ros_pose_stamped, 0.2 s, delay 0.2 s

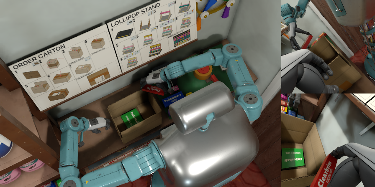R 401 14 233, -8 4 -100, 71 71 -3, 96, tips 16 -17 120, 21 112 121, 4 111 123. L 335 337 212, 0 -7 -100, -3 100 -7, 24, tips 15 -27 124, 21 -66 125, 4 -66 125. Base. Camera -220 329 1648, 40 -16 -90, -46 -89 -5
right_pose: {position: {x: 0.4007, y: 0.0141, z: 0.2335}, orientation: {x: -0.382, y: -0.923, z: -0.002, w: 0.042}}
right_gripper: {position: 0.0960}
right_thumb: {thumb_x: 0.0155, thumb_y: -0.0169, thumb_z: 0.1201}
right_index: {index_x: 0.0212, index_y: 0.1119, index_z: 0.1211}
right_middle: {middle_x: 0.0042, middle_y: 0.1109, middle_z: 0.1234}
left_pose: {position: {x: 0.3352, y: 0.3374, z: 0.2115}, orientation: {x: 0.014, y: -0.999, z: 0.033, w: 0.001}}
left_gripper: {position: 0.0240}
left_thumb: {thumb_x: 0.0149, thumb_y: -0.0272, thumb_z: 0.1244}
left_index: {index_x: 0.0208, index_y: -0.0660, index_z: 0.1250}
left_middle: {middle_x: 0.0042, middle_y: -0.0664, middle_z: 0.1251}
base: {forward: 0.0000, left: 0.0000, turn_left: 0.000}

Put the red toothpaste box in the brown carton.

right_pose: {position: {x: 0.3787, y: 0.1188, z: 0.1820}, orientation: {x: -0.158, y: -0.986, z: 0.021, w: 0.047}}
right_thumb: {thumb_x: 0.0135, thumb_y: -0.0029, thumb_z: 0.1231}
right_index: {index_x: 0.0206, index_y: 0.0966, index_z: 0.1257}
right_middle: {middle_x: 0.0043, middle_y: 0.1021, middle_z: 0.1250}
left_pose: {position: {x: 0.3353, y: 0.3375, z: 0.2115}, orientation: {x: 0.014, y: -0.999, z: 0.034, w: 0.001}}
left_thumb: {thumb_x: 0.0148, thumb_y: -0.0275, thumb_z: 0.1245}
left_index: {index_x: 0.0208, index_y: -0.0662, index_z: 0.1251}
left_middle: {middle_x: 0.0042, middle_y: -0.0666, middle_z: 0.1252}
